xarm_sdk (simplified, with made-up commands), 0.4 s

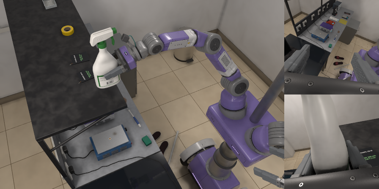R 695 -291 763, 96 0 -27, 0 -100 0, 60. L 342 273 715, 30 -82 -49, -94 -34 -1, 94. Camera 852 386 1497, -26 -55 -80, -90 43 1
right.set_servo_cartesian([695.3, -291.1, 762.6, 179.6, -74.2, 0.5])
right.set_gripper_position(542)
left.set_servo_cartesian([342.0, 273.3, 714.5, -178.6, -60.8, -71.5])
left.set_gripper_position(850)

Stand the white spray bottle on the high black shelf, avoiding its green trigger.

right.set_servo_cartesian([736.3, -279.5, 740.3, 178.6, -74.9, 1.7])
right.set_gripper_position(470)
left.set_servo_cartesian([340.3, 273.7, 715.0, -178.5, -60.8, -71.7])
